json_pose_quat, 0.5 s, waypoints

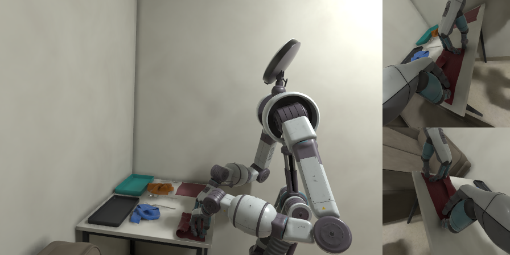R 382 51 20, 0 0 -100, 69 72 0, 14, tips 22 42 153, 30 75 154, 6 77 155. L 377 237 19, 0 0 -100, -69 73 0, 7, tips 22 -48 151, 29 -74 153, 6 -77 153. Base. Camera 266 1400 704, 16 -98 -14, -98 -17 6
{"right": {"position": [0.382, 0.051, 0.020], "rotation": [0.000, 0.371, 0.928, 0.001], "gripper": 0.014, "thumb": [0.022, 0.042, 0.153], "index": [0.030, 0.075, 0.154], "middle": [0.006, 0.077, 0.155]}, "left": {"position": [0.377, 0.237, 0.019], "rotation": [0.000, -0.369, 0.929, 0.001], "gripper": 0.007, "thumb": [0.022, -0.048, 0.151], "index": [0.029, -0.074, 0.153], "middle": [0.006, -0.077, 0.153]}, "base": [0.000, 0.000, 0.000]}

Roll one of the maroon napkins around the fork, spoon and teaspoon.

{"right": {"position": [0.382, 0.051, 0.019], "gripper": 0.000, "thumb": [0.023, 0.058, 0.148], "index": [0.029, 0.064, 0.151], "middle": [0.006, 0.071, 0.152]}, "left": {"position": [0.377, 0.238, 0.018], "gripper": 0.011, "thumb": [0.021, -0.043, 0.153], "index": [0.029, -0.075, 0.154], "middle": [0.006, -0.074, 0.153]}}
